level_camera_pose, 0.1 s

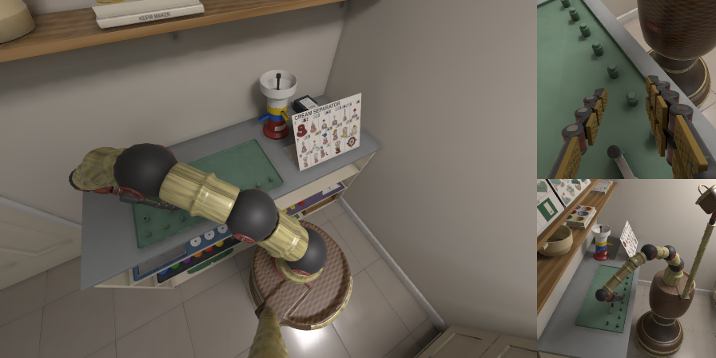R -377 680 319, 75 66 3, -3 8 -100, 46. Base. Camera 816, 1 85 53, 100 -1 0
R406670330575566503497508400046 B500500500

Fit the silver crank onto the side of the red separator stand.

R395675328575564514514504401046
